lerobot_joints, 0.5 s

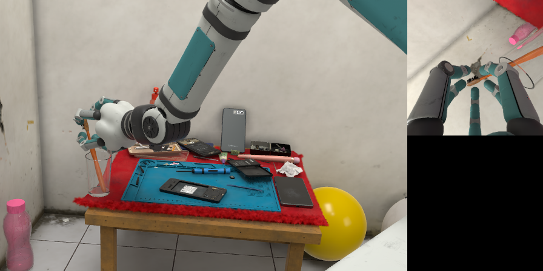R joints -3 48 99 -1 -41 -88, 844 45 152, 96 6 -27, -6 100 2, 37, tips 0 -27 146, 26 -8 147, 15 22 146, -16 21 147, -25 -8 147. Torso joints 157. Camera -4 525 460, 68 -66 -31, -68 -73 6
{"j1.pos": -3.1, "j2.pos": 48.3, "j3.pos": 98.6, "j4.pos": -0.9, "j5.pos": -41.2, "j6.pos": -88.4, "grip.pos": 24, "thumb_x.pos": 0.0, "thumb_y.pos": -26.7, "thumb_z.pos": 146.4, "index_x.pos": 25.6, "index_y.pos": -8.4, "index_z.pos": 146.7, "middle_x.pos": 15.4, "middle_y.pos": 21.7, "middle_z.pos": 146.4, "ring_x.pos": -15.9, "ring_y.pos": 21.4, "ring_z.pos": 146.8, "little_x.pos": -25.3, "little_y.pos": -8.4, "little_z.pos": 146.8, "t1.pos": 156.8}

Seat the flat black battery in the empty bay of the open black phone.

{"j1.pos": -2.8, "j2.pos": 44.5, "j3.pos": 101.8, "j4.pos": -1.3, "j5.pos": -37.7, "j6.pos": -88.3, "grip.pos": 24, "thumb_x.pos": 0.0, "thumb_y.pos": -28.1, "thumb_z.pos": 146.4, "index_x.pos": 26.5, "index_y.pos": -9.0, "index_z.pos": 146.7, "middle_x.pos": 16.1, "middle_y.pos": 22.6, "middle_z.pos": 146.4, "ring_x.pos": -16.7, "ring_y.pos": 21.6, "ring_z.pos": 146.9, "little_x.pos": -26.6, "little_y.pos": -9.0, "little_z.pos": 146.7, "t1.pos": 156.9}
